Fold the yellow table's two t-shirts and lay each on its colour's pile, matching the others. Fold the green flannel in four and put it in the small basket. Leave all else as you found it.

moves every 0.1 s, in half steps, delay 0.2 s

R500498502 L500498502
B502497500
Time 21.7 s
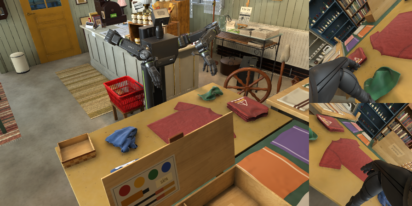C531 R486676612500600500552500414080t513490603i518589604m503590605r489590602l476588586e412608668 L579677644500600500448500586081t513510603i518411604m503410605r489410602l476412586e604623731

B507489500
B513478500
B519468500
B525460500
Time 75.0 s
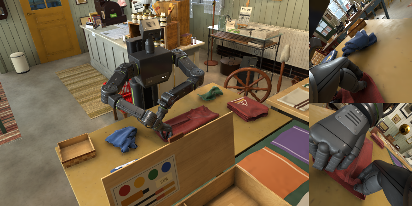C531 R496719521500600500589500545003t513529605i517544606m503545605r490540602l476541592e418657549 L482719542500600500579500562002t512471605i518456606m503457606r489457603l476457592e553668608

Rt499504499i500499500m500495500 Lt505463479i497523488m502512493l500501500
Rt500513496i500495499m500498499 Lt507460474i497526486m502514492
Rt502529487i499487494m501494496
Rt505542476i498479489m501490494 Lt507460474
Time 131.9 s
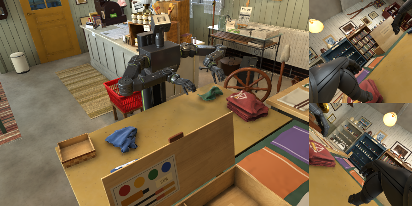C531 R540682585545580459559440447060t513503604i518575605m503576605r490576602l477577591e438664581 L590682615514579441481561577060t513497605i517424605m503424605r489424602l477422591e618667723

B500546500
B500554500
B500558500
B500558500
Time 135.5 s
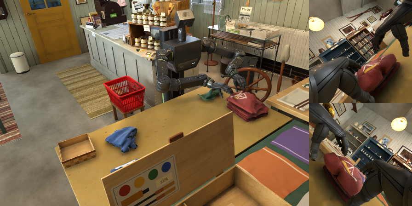C531 R604703602550576459559435451075t513496605i518583605m504583605r490584602l476583588e497677608 L630702617510577437489564576075t513504604i518417605m503417605r489417602l477419589e658684730

R513522484 L507520480
R508512488 L504514486
hold
hold
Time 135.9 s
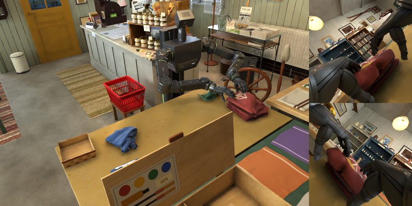C531 R608708599550576459559436452075t513496605i518583605m504583605r490584602l476583588e499680609 L631707613510577437489564576075t513504604i518417605m503417605r489417602l477419589e657687727

R498498502
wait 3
L498498500
R500498502
hold
hold
R498498502 L498498502
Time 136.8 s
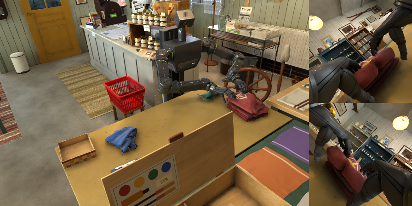C531 R608709599550576459559435452075t513496605i518583605m504583605r490584602l476583588e499680609 L631708612510577437489564576075t513504604i518417605m503417605r489417602l477419589e656688726

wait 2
R498498502
Rt500505500i500495500m500494500r500496500l500496502 L498498500t500495500i500505500m500504500r500505500l500505502
R500498500 L500498498
R500498498t500504500i500496500m500495500r500496500l500496502 Lt500495500i500505500m500505500r500505500l500506502
R500498496t500504500i500496500m500495500r500496500l501496502 L500498498t500496500i500505500m500505500r500505500l499505500
R500498496t500504500i500495500m500495500r500496500l501496502 L500498498t500495500i500505500m500505500r500505500l499503500
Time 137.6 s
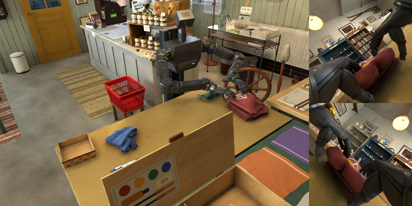C531 R608709599550576459559435452066t513499605i518579605m504578605r490581602l476580590e499680609 L631708612510577437489564576067t513500605i517422605m503420605r489421602l478424591e656688726

R500498496t500504500m500495500r500496500l500496501 L500498496i500505500m500505500r500505500l499502499
Rt500504500i500495500m500495500r500496500l500495501 Lt500496500i500505500m500505500r500505500l500503500
R500498500t500504500i500495500m500495500r500496500l500497500 L500498500t500496500i500505500m500505500r500505500l500504500
Rt500504500i500495500m500495500r500496500l499499499 Lt500496500i500505500m500505500r500505500l500505500
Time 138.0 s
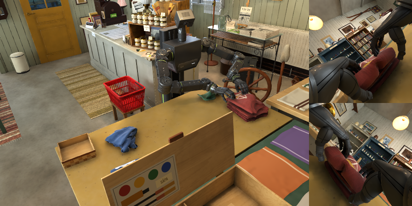C531 R609709598550576459559435452056t513504605i518573605m504573605r490576602l477574592e499680609 L631708611510577437489564576056t513495605i517427605m503426605r489426602l477430592e656688726

Rt500504500i500495500m500495500r500495500l499501499 Lt500496500i500505500m500505500r500505500l500504500
Rt500504500i500495500m500495500r500495500l499502498 Lt500496500i500505500m500505500r500505500l500504500
Rt500504500i500495500m500495500r500495500 Lt500496500i500505500m500505500r500505500l500505500
Rt500504500i500495500m500495500r500495500 Lt500496500i500505500m500505500r500505500
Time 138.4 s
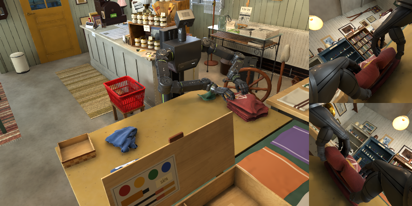C531 R609709598550576459559435452046t513508605i518567605m504567605r490571602l477568594e499680609 L632708611510577436489564576046t513491605i517433605m503432605r489433602l477435592e656688726

Rt500504500i500495500m500495500r500495500l500498499 Lt500495500i500505500m500505500r500505500l500505500
Rt500505500i500495500m500495500r500495500l500495500 Lt500495500i500505500m500506500r500505500l500505500
Rt500505500i500494500m500495500r500494500l500494500 Lt500495500i500505500m500506500r500505500l500505500
Rt500505500i500494500m500495500r500494500l500494500 Lt500495500i500506500m500506500r500505500l500505500
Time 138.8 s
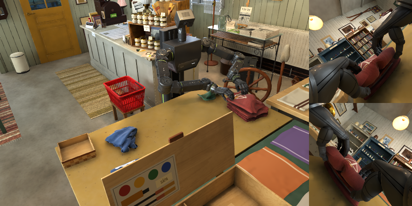C531 R609709598550576459559435452035t513513605i518561605m504560605r490564602l477569591e499680609 L632708611510577436489564576035t513486605i517439605m503438606r489439602l477440592e656688726

Rt500505500i500494500m500495500r500494500l500494500 Lt500495500i500506500m500506500r500505500l500506500
Rt500505500i500494500m500495500r500494500l500494500 Lt500495500i500506500m500506500r500505500l500506500
Rt500505500i500493500m500495500r500494500l500495500 Lt499495500i500506500m500506500r500505500l500506500
Rt500506500i500493500m500494500r500494500l500495500 Lt499494500i500507500m500506500r500505500l500506500
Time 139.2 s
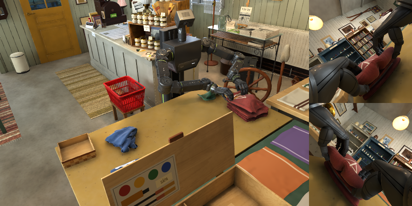C531 R609709598550576459559435452023t513519605i518555606m504555605r490557602l477561592e499680609 L632708611510577436489564576023t513480605i517445606m503445606r489445602l477447592e656688726

Rt500506500i500492499m500494500r500494500l500495500 Lt500494499i500507499m500507499r500505500l500506500
Rt500506500i500491499m500494500r500494499l500495500 Lt500493500i500508499m500507499r500506500l500506500
Rt500507499i500491498m500493499r500494499l500495500 Lt500493500i500508499m500507499r500506500l500505500
Rt500507500m500492499r500494500l500495500 Lt500493500i500508499m500507499r500506500
